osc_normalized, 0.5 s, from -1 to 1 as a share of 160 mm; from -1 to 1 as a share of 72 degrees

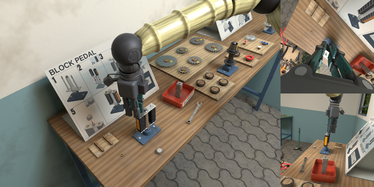R 756 -153 150, 0 0 -100, -1 -100 0, 16. Camera 525 294 667, 31 -68 -66, -93 -37 -6

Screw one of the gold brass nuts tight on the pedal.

[-0.050, 0.092, 0.003, -0.002, -0.001, 0.805, 0.71]
